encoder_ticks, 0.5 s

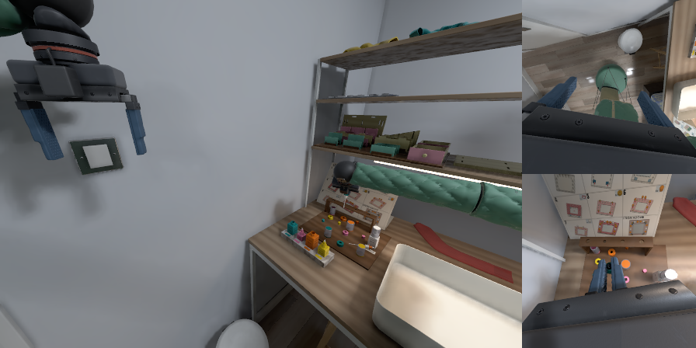R joints 99 76 -99 109 47 -85 86, 773 -644 245, 44 -56 -71, -78 -62 1, 9. L joints 130 48 -86 120 -49 104 -101, 498 153 563, 0 0 -100, 0 -100 0, 110. Torso joints 608. Base. Camera 150 -28 627, 90 -26 -35, -27 -96 0
3179,2918,926,3285,2583,1077,3021,9,3526,2593,1073,3417,1491,3231,896,110,608,0,0,2048

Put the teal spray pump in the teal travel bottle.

3177,2803,903,3324,2593,995,3161,6,3529,2591,1075,3414,1494,3234,896,110,604,0,0,2048
